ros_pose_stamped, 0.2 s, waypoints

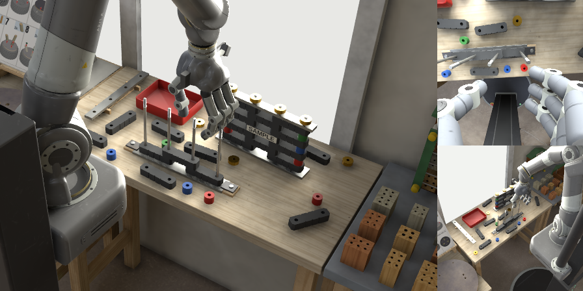R 460 -43 1057, 3 0 -100, -5 -100 0, 67, tips 0 -50 176, 30 38 178, 0 40 179, -30 38 178. Base. Camera -554 -716 1975, 66 40 -63, 56 -83 6
pose: {position: {x: 0.4596, y: -0.0435, z: 1.0570}, orientation: {x: 1.000, y: -0.025, z: 0.013, w: 0.001}}
gripper: {position: 0.0672}
thumb: {thumb_x: 0.0000, thumb_y: -0.0500, thumb_z: 0.1759}
index: {index_x: 0.0303, index_y: 0.0376, index_z: 0.1782}
middle: {middle_x: 0.0000, middle_y: 0.0405, middle_z: 0.1786}
ring: {ring_x: -0.0303, ring_y: 0.0379, ring_z: 0.1783}
base: {forward: 0.0000, left: 0.0000, turn_left: 0.000}

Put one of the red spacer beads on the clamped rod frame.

pose: {position: {x: 0.4496, y: -0.0660, z: 1.0415}, orientation: {x: 0.998, y: -0.053, z: 0.017, w: 0.006}}
gripper: {position: 0.0464}
thumb: {thumb_x: 0.0000, thumb_y: -0.0380, thumb_z: 0.1759}
index: {index_x: 0.0303, index_y: 0.0326, index_z: 0.1782}
middle: {middle_x: 0.0000, middle_y: 0.0317, middle_z: 0.1786}
ring: {ring_x: -0.0303, ring_y: 0.0319, ring_z: 0.1783}
